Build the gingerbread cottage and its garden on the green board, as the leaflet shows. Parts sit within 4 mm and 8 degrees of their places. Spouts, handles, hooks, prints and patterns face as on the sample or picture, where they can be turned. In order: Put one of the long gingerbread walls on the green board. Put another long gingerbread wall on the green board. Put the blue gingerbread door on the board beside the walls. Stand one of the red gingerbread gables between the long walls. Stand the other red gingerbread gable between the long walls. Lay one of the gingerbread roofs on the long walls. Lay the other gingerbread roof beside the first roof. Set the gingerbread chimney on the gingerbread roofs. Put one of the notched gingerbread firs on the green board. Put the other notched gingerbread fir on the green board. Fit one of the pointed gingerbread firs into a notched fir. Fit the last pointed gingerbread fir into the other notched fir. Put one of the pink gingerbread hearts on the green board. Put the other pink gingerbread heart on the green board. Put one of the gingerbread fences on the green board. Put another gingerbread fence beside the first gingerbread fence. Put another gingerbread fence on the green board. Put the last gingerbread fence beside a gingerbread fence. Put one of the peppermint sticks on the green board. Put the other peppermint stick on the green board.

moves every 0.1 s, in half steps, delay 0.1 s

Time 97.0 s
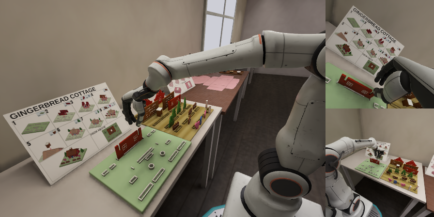C527 R465588398491599508421487560016t521547677i534585678m509585678r486557594l470555585e591515328

R556496592512502503500
R556498592512502503500
R554500591510502502500
R554502591510502502500
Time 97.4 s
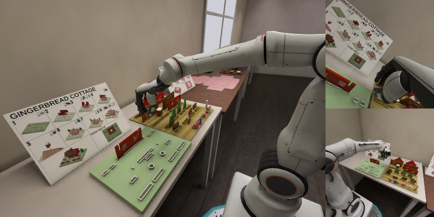C527 R477587418488598515422481560016t521547677i534585678m509585678r486557594l470555585e591515327

R556504592512502503500
R556504592511502504500
R556504592511502504500
R554504591512502503500
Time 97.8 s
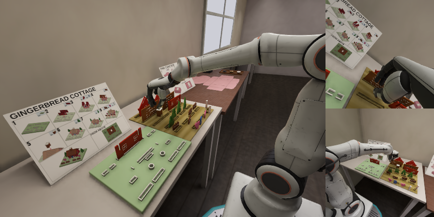C527 R488588439486596522423475559016t521547677i534585678m509585678r486557594l470555585e589514329

R554502589512502503500
R554502591512502503500
R554504591512502503500
R554506591512502503500
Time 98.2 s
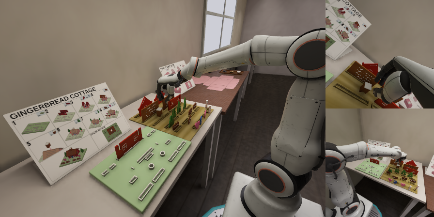C527 R499589459484594530425469558016t521547677i534585678m509585678r486557594l470555585e585515336

R556506592512502503500
R553506587512502503500
R548510582510502502500
R543512575510502502500
